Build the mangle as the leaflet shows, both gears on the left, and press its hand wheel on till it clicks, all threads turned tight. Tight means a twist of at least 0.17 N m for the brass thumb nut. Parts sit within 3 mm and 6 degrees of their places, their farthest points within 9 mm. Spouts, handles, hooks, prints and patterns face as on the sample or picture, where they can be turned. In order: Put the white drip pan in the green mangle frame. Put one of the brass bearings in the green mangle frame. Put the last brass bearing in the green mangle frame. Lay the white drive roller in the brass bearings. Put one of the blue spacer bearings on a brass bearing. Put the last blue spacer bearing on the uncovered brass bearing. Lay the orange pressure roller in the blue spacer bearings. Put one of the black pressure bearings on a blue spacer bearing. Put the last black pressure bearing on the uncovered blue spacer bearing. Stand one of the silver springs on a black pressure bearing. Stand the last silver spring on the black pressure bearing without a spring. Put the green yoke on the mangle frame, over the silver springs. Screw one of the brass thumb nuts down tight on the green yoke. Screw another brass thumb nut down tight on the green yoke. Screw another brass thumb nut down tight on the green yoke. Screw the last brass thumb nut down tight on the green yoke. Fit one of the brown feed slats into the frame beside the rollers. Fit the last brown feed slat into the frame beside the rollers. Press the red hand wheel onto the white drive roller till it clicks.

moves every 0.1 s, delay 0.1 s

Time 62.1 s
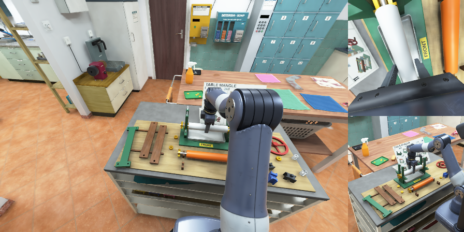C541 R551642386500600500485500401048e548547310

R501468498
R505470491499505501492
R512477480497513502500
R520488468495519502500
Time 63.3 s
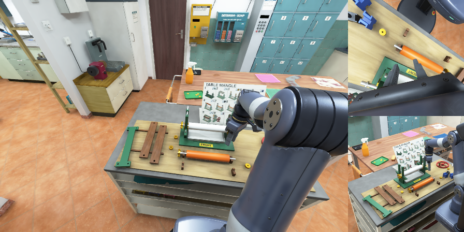C541 R574631349489598483419481444040e557535288

R534506461489527496500
R540507470489527496500
R544509481489527495500
R549510488488527494500
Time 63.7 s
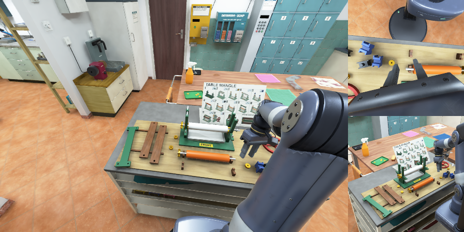C541 R588634333484595473403480485040e563535285

R550509490488526494500
R548509491488525494500
R548509491488524493500
R539510492490519493500
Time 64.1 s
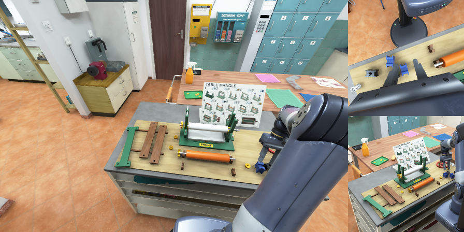C541 R610638328479591464405489528040e577542293

R526511493493513495500
R513508495496507497500
R504503498
R501500499
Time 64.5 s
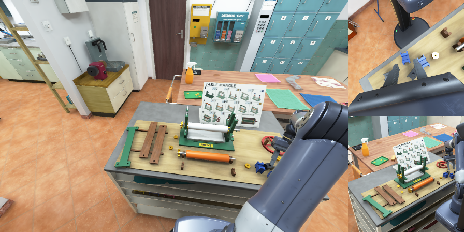C541 R622643325476588458413500549040e585549296

hold
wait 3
R498500500
hold
R499499500
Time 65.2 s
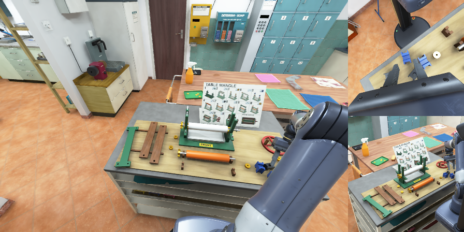C541 R622643325477588458413500549040e585549296

hold
hold
R499508497
R498518495
R497523494
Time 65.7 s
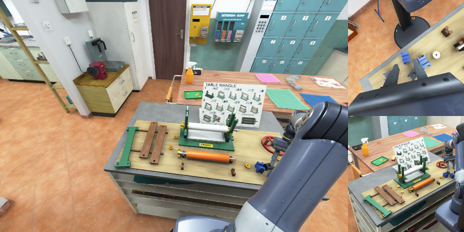C541 R622644325477588458413500549040e586549297

R496523494
R497518494
R498510496
R499505498
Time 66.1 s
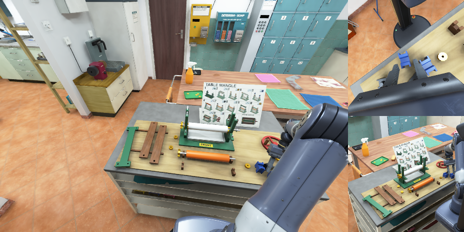C541 R621653323477588458413500549040e588552298

hold
hold
R500499500500500500478
hold
